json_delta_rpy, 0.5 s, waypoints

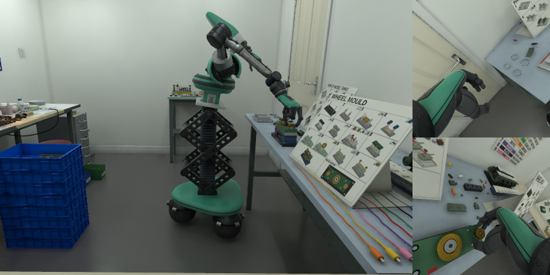R 336 -613 904, 0 1 -100, 69 -72 -1, 32, tips 15 23 125, 24 71 126, 6 70 125, -10 41 62, -22 40 57. L 335 347 1124, 1 0 -100, -96 26 -1, 36, tips 15 -21 124, 24 -72 125, 6 -73 126, -10 -40 66, -21 -39 60. Base. Camera -78 -1841 1164, 2 97 -26, 100 -1 2

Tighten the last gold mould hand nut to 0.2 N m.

{"right": {"position": {"x": -1.2, "y": -2.0, "z": 0.1}, "rotation": {"roll": -0.2, "pitch": -0.6, "yaw": 32.0}, "thumb": {"thumb_x": 0.2, "thumb_y": 0.1, "thumb_z": 0.0}, "index": {"index_x": 0.8, "index_y": 0.1, "index_z": 0.0}, "middle": {"middle_x": 0.0, "middle_y": -0.2, "middle_z": 0.0}, "ring": {"ring_x": 0.0, "ring_y": 0.0, "ring_z": 2.4}, "little": {"little_x": 1.0, "little_y": -1.0, "little_z": 2.0}}, "left": {"position": {"x": 0.7, "y": 0.1, "z": -0.1}, "grip": 0.37, "thumb": {"thumb_x": -0.1, "thumb_y": -0.1, "thumb_z": 0.0}, "index": {"index_x": 0.0, "index_y": -0.3, "index_z": -0.1}, "middle": {"middle_x": -0.4, "middle_y": 0.7, "middle_z": -0.2}, "ring": {"ring_x": -0.1, "ring_y": -0.1, "ring_z": -0.7}, "little": {"little_x": 0.4, "little_y": -0.1, "little_z": 0.1}}}
